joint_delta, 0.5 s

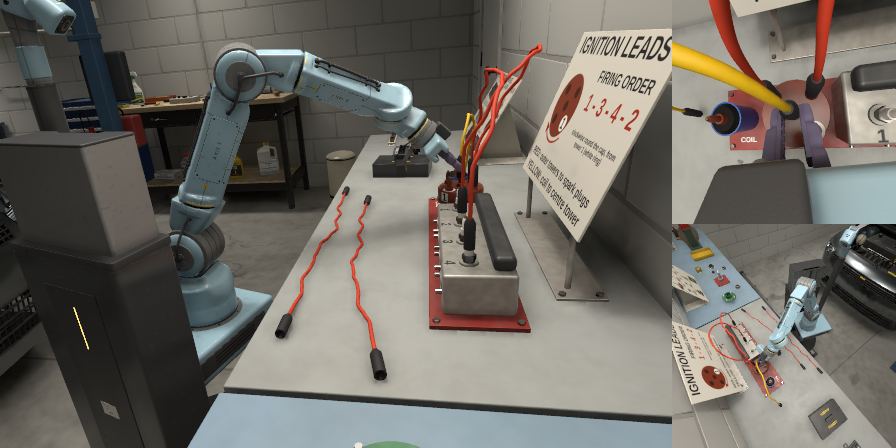R joints 74 21 25 96 -52 30 41, 385 -522 143, 28 -66 -70, -93 -37 -2, 15. Torso joints 301. Base. Camera -602 -761 409, 81 46 -37, 46 -88 -9

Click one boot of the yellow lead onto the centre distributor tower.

R483512478524467468556486 B500500500
